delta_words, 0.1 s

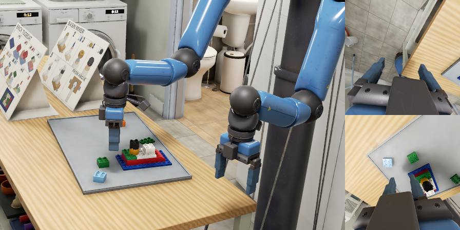R -126 696 1466, 0 100 1, -3 -1 100, 40. L 209 678 1244, 0 100 0, -70 0 72, 94. Base. Camera 808, 3 38 93, 100 -7 0

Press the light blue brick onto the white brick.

R left 26 down 20 near 36 cw 8 L right 0 B500500500
